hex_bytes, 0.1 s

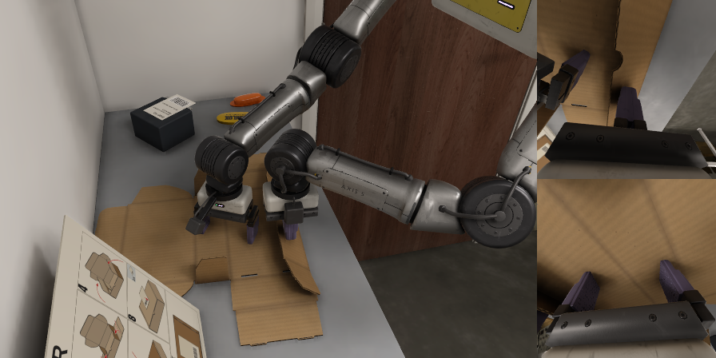R -92 672 683, 0 100 0, -96 0 28, 94. L 32 641 650, 0 100 0, 99 0 14, 0. Base. Camera 686, -1 62 78, 100 1 0

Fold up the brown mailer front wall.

8008008008008008000107ED8AD7BA800800800FF0800800800
